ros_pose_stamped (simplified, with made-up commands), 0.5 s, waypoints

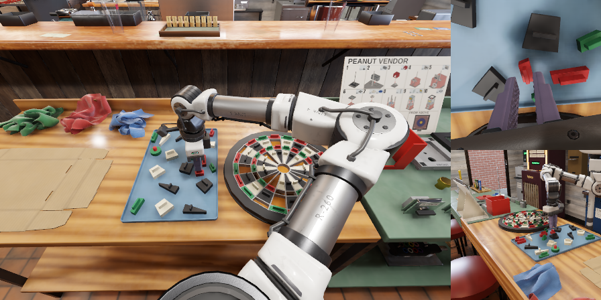R 679 17 58, 0 0 -100, 100 2 0, 18. Base. Camera 251 -12 526, 71 -10 -69, -14 -99 0
pose: {position: {x: 0.6791, y: 0.0166, z: 0.0577}, orientation: {x: 0.699, y: 0.715, z: -0.001, w: 0.001}}
gripper: {position: 0.0177}
base: {forward: 0.0000, left: 0.0000, turn_left: 0.000}

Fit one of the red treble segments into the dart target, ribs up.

pose: {position: {x: 0.6798, y: 0.0138, z: 0.0357}, orientation: {x: 0.695, y: 0.719, z: 0.000, w: 0.000}}
